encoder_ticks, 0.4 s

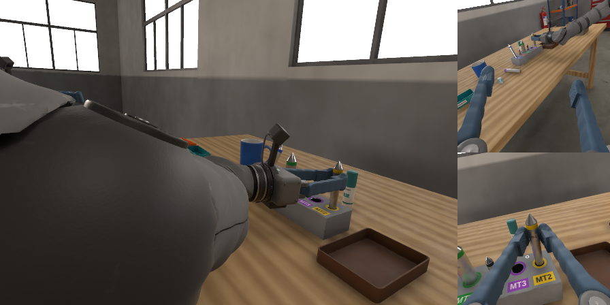R joints 65 32 -91 84 -2 -77 -52, 787 -213 111, 98 -18 -6, -18 -98 -1, 17. L joints -35 34 48 131 -80 76 -101, 352 332 203, 62 -77 -13, -75 -55 -37, 124. Camera 325 -519 286, 54 80 -25, 83 -55 5
2786,2413,1018,3002,2024,1170,1456,17,1655,2429,2593,3538,1133,2915,896,124

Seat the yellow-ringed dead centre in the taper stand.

2783,2410,1017,2998,2021,1171,1458,0,1655,2429,2593,3538,1133,2916,896,124
